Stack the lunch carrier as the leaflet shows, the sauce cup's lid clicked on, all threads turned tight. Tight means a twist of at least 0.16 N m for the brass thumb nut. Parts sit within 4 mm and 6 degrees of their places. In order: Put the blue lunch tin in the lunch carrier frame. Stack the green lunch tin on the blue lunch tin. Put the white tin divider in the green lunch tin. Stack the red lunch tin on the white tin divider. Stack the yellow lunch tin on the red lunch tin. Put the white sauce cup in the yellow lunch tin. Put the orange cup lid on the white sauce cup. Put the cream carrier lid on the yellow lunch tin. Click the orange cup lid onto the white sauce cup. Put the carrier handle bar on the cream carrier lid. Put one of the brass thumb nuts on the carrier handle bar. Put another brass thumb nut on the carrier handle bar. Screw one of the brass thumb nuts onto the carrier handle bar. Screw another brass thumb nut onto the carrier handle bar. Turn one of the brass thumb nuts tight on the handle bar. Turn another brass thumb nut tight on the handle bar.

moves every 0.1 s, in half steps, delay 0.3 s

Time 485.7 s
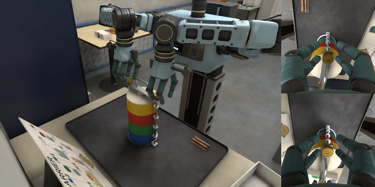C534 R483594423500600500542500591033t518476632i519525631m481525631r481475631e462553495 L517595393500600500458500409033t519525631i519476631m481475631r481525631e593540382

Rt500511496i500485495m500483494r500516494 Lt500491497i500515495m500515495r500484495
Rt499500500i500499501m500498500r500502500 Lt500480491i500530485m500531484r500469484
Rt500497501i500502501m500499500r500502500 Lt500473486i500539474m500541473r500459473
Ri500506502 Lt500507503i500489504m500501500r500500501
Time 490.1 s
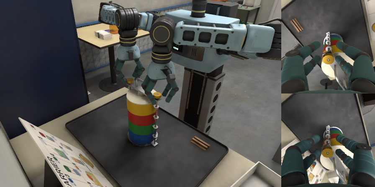C534 R486594425500600500589500546032t519476631i519524631m481525631r481475631e461550497 L515595391500600500411500454032t519524631i519476631m481475631r481525631e591543381

R494500479498336501500 L506498528500334500500m500505500e500474513
R500498481498362501500i500495500m500495500 L502498525500362500500t500495500r500495500e498476511
R500500489498408501500t500503500i500497500r500504500 L502498516500408500500t500499500m500501500r500498500
Ri500496499m500495499 Lt500492497i500512496m500511497r500488496
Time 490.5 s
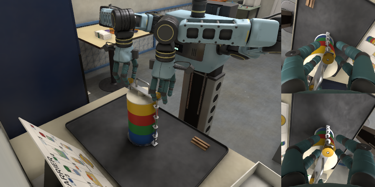C534 R483595422501600500522499598028t519478631i519522631m481522631r481477631e462553494 L517595394500600500479500402027t519522631i519478631m481477631r481523631e593539382

Rt500511496i500483493m500481493r500517494 Lt500486494i500522491m500521492r500478491
Rt500519491i500471485m500469484r500529486 Lt500484493i500524488m500525489r500475488
R501498502t500498501i500504502m500499500r500502501 Lt500506503i500491503m500501501r500500501
Rm500501500
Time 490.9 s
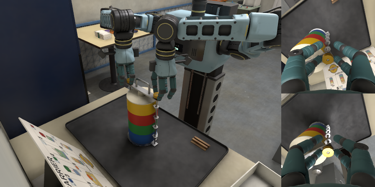C534 R483595420500600500471500596014t519484630i519514629m481518631r481480631e463554493 L517595396500600500529500404005t519512628i519491628m481481631r481518631e593537383

hold
R500500506500526500500i500507502m500499500r500503500 L501500497500526500500m500503500
R499500515500574500500 L501500491500574500500t500501500
R499498522500618500500m500498500r500504499 L500500483500618500500m500504499r500497499
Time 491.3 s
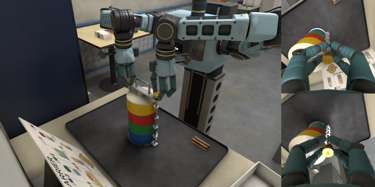C534 R483594420500600500471500596014t519484630i519514630m481520631r481480632e463554493 L517595396500600500529500404014t519516631i519486630m481480632r481520632e593537383

R505498526500646500500m500497500 L497500480500646500500
R509498526500658500500 L493500479500658500500e490524491
R513500525502662499500r500505499 L489498481500662500500r500496499e485520493
R518498521502664499500m500496499 L484498485500664500500m500505498e481520494
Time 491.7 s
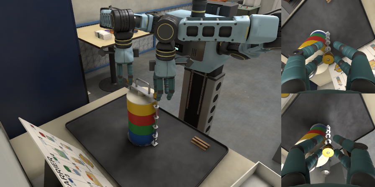C534 R483594422500600499520501598020t519482631i519518631m481520632r481480632e462553495 L517595394500600500480500402019t519518631i519482631m481480632r481520632e593540382

R521498518501664497500r500506498 L481498488498664501500e477520495
R524500513500664500500 L478500493498664501500e473520497
R526498508500664500500m500496498 L476498498498664501500m500505498r500495498e471520497
R519500506500612500500t500493500i500507500m500503498r500499498 L484498502500612500500t500506500i500493500m500498499r500502499e478512499
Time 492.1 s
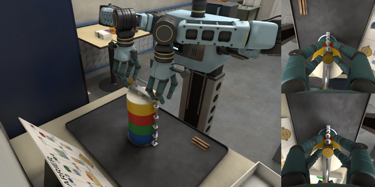C534 R485595425500600500582500557020t519482631i519518631m481519632r481480632e461551497 L515595391500600501418501443020t519518631i519482631m481481632r481520632e590543381

R504498505500518500500m500504498r500498498 L499498503500518500500m500497498r500503498e496502499
R489498504499428498500i500505500m500504499r500498498 L514500503501428502500t500505500m500497499r500504499
R481498500500372500500m500503500r500498499 L521500505498372501500m500497500
R479500495500348500500m500502501r500497501 L524500508500348500500r500502501
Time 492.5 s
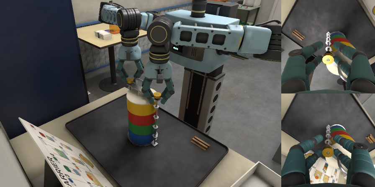C534 R488595426500600500599500485026t519479631i519521631m481521631r481479631e462548497 L512595390501600500401501515026t519521631i519479631m481479631r481521631e587545381

R480500490500340500500 L522498513500340500500m500498501e517480507
R482500485500338500500 L519498519500338500500e516474509
R485500482500336500500 L516498522500336500500
R489500481498336501500t500505500i500495500m500495500r500505500 L513498525500336500500t500495500i500505500m500505500r500495500
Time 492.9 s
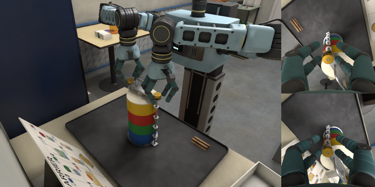C534 R485595425500600500583500555033t519475631i519524631m481524631r481476631e461551497 L515595391500600500417500445033t519524631i519476631m481476631r481524631e591543381

R494500479498336501500r500505500 L508498527500336500500
R499500485498388501500t500505500i500495500m500495500r500505500 Lt500495500i500505500m500505500r500495500
R500498500498482501500t500504499i500494498m500494498r500506498 L501498504500482500500t500495498i500507498m500507498r500493498
R503498514498572501500t500514494i500478491m500478491r500522491e496488512 L499500492502572499500t500487495i500520492m500521492r500479492e496512495
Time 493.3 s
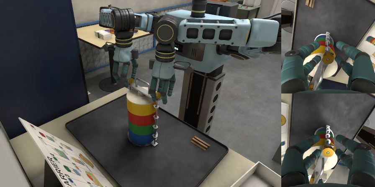C534 R483595422501600500511500599026t519479631i519521631m481522631r481478631e462554494 L517595394500600500490500401026t519521631i519478631m481479631r481521631e593539382

R504498524500628500500t500522489i500467481m500466481r500534481 L496500482502628499500t500480491i500530484m500532484r500469484e495520491
R509498526500652500500i500472483m500466481r500534481 L493498479500652500500t500485494i500523488m500529486r500471486e490522491
R513498525500660500500t500490505i500515506m500500501r500500501 L489498481498660501500t500510505i500486506m500500501r500500501e487522492
R518498521500664500500t500489505i500516507 L484498485498664501500t500511505e481522494
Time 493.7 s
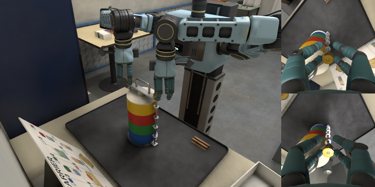C534 R483595422500600500511500599003t519489628i519508627m481518630r481482630e462553495 L517595394500600500489500401004t519511628i519491627m481481631r481518631e593540382

R521498518502664499500 L481498488498664501500e477520495
R526498512501664497500m500499501 L476500494500664500500t500504501m500502500e473520497
R526500508501664497500r500503500 L476500498500664500500m500503499e471518497
R518500504500612500500t500494501i500507501m500505500r500497500 L484500502500612500500t500507500i500493500m500496499r500505499
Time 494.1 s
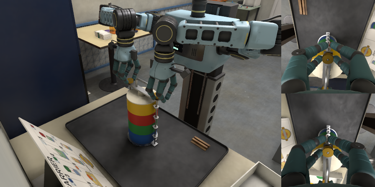C534 R485595425500600499582501557014t519484630i519513629m481519631r481480632e461550497 L515595391500600500418500443014t519516631i519486630m481480632r481520632e590543381

R504500505500518500500t500494500i500507500m500506499r500496499 L499500503498518501500i500493500m500495499r500506499
R491500503500428500500m500507499r500496499 L514500503498428501500m500495499r500506499
R481498500500372500500m500502499 L523500505498372501500m500498500r500502500
R477498495500348500500r500499500 L524498508501348502500e522484503
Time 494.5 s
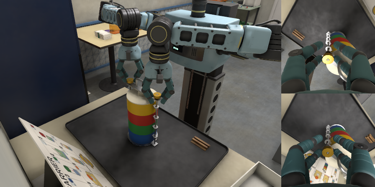C534 R488595426500600500599500485028t519477631i519522631m481523632r481477632e462548497 L512595390501600500401500515029t519523631i519478631m481477631r481523631e587545381

R477498489500340500500 L522498515500340500500r500499500e519480506
R480500486500338500500 L519498519500338500500e515478507
R485500482498336501500 L516498522500336500500e510476509
R491500480498336501500t500504500i500495500m500495500r500505500 L511498526500336500500t500494500i500505500m500505500r500495500e506474511
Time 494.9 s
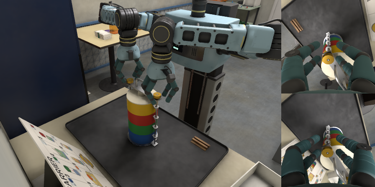C534 R486595425500600500589500546033t519476631i519525631m481525631r481475631e461551497 L515595391500600500411500454033t519525631i519476631m481475631r481525631e591543381

R496500478498336501500 L506500528500336500500e500474513
R500498481498362501500t500504500r500505500 L502500525502362499500t500494500i500505500m500505500r500495500e496478512
R500500489498408501500t499500500i500499500m500499500r500501500 L502498516500408500500t500496498i500506498m500506498r500494498
Rt500509497i500485495m500485495r500515495 Lt500487495i500519493m500520493r500480493
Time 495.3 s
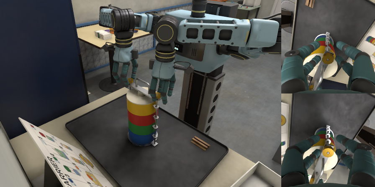C534 R483595422501600500511500599027t519478631i519522631m481522631r481478631e462553494 L517595395500600499489499401026t519521631i519478631m481478631r481522631e593539382

Rt500521491i500468485m500468485r500532484 L502498506500482500500t500501500i500501500m500502500r500498500
Rt500530484i500458471m500457471r500545469 Lt500504502r500499501
Rt500519489i500473480m500461474r500541473 Lm500502500
Rt500489505i500517506m500501501r500500501 Lt500502501
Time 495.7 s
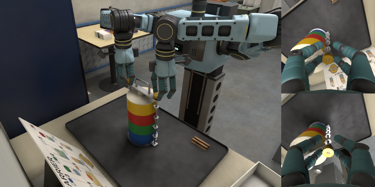C534 R483595420501600500471500596003t519489628i519507627m481518630r481481631e463554493 L517595396500600500529500404006t519512629i519490628m481481631r481519631e592537383

R501498504500506500500t500488505i500518507 L501500502500506500500
R501498510500544500500m500501501 L502500495500544500500m500504500r500497500
R500500517500592500500t500495502i500509503r500502500 L502500487500592500500m500504499r500497499
R502500523500632500500i500503501r500503499 L500500481500632500500r500496499
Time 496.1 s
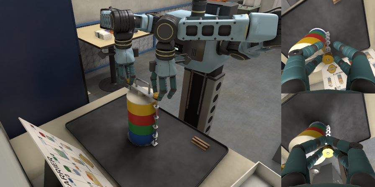C534 R483595420500600500471500596002t519489628i519506626m481518631r481481631e463554493 L517595396500600500529500404019t519518631i519483631m481480631r481520632e592537383

R505500526500652500500m500498500r500504499 L496500478500652500500m500504499
R511498526502660499500t500501500 L491500480500660500500e488522491
R515498524502664499500m500497500r500504499 L487500481500662500500r500495498
R520498520502664499500i500499500r500505498 L482498485498664501500m500505499
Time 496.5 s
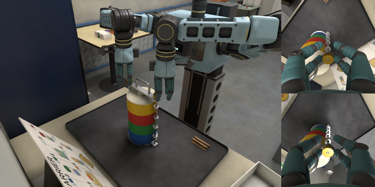C534 R483595422500600499518501598022t519481631i519519631m481520632r481480632e462553495 L517595394500600500482500402020t519518631i519482631m481481632r481520632e593541382

R522498515500664500500e503478508 L480498490498664501500m500505498
R525500510500664500500m500497499r500506498e507476502 L475498496498664501500r500495498
R525498506499654498500t500496500i500505500m500501499r500501498 L477498502500654500500t500505499i500495500m500501498r500500498
R512500504499576498500t500494500i500506501m500504499r500498499 L490498501500576500500t500506500i500493501m500498499r500502499
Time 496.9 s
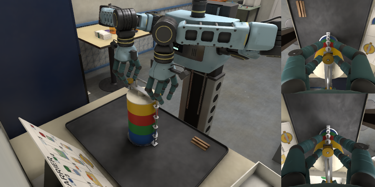C534 R485595425500600500587500549021t519481631i519519631m481520632r481480632e461551497 L515595391500600500413500450020t519518631i519482631m481481632r481519631e590544381

R498498505499480498500m500505499r500498499 L505498502501480502500i500494500m500497499r500503499e504496501
R484500504500400500500i500503500r500498499 L518498504499400503500t500503500m500497499r500503499
R478500499500360500500r500498500 L524500506498360501500m500497500r500503500
R478498493500344500500 L523500511500344500500r500502501
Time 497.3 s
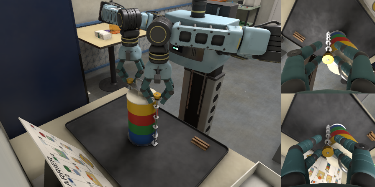C534 R488595426500600499599500489030t519476631i519523631m481523631r481478631e462548497 L512595390501600500401500511030t519523631i519477631m481479631r481521630e588546380

R479500488500338500500r500498501 L522500515500338500500e517480505
R484500485501336502500 L518498519500336500500m500499501e513476508
R489500481499336503500t500505500i500495500m500496500r500504500 L515498524500336500500t500496500i500504500m500503500r500496500e508474510
R493498479498336501500r500505500 L509498526500336500500m500504500r500495500e502474512
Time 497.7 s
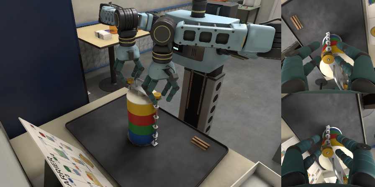C534 R485595425501600500585500553033t519475631i519524631m481525631r481477631e461551497 L515595391500600500415500447033t519525631i519476631m481476630r481524631e591543381

R497498480498346501500t500505500i500495500m500495500r500505500 L506498528500346500500t500496500i500504500m500504500r500495500e498476511
R499500492498424501500t500501500i500499500m500498500r500501500 L503500514502424499500t500496500i500504500m500504500e498488505
R500500506498520501500t500507498i500490497m500491497r500510497 L502500499502520499500t500493498i500512497m500511497r500488496
R502498518500600500500t500514494i500479491m500479492r500522491 L500500487502600499500t500482492i500529486m500529486r500471485
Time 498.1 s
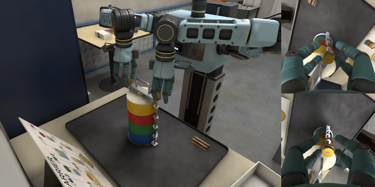C534 R483595421500600500502500600024t519480631i519520631m481521631r481479631e462554494 L517595395500600499498499400026t519521631i519479631m481479631r481521631e593539382

R507498525500640500500t500519491i500472485m500472486r500529485 L495498481500640500500t500474485i500539474m500541473r500459472
R511498526500656500500t500495502i500507503m500499501r500501501 L491498480500656500500t500506503i500491504m500500501r500500501
R515498524500662500500i500514506 L487498481498662501500i500484507e485522493
R520498520500664500500 L482498485498664501500i500484506e480518497
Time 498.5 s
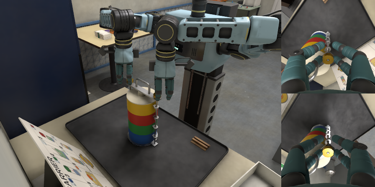C534 R483595422500600500519500598000t519490628i519507627m481518630r481482630e462553495 L517595394500600500481500402000t519509626i519497625m481482630r481518630e593541382

R522500515502664499500e505478507 L480500490498664501500e476516498
R525500510501664497500m500498500r500504499 L475500496500664500500i500496501m500503500r500497500e472518499
R525500506499654498500t500495500i500506500m500503500r500499499 L477500500500654500500t500505500i500494501m500498500r500502500e474516499
R514500503500576500500t500493500i500507500m500505500r500497499 L490500501500576500500t500506500i500493501m500495500r500504500
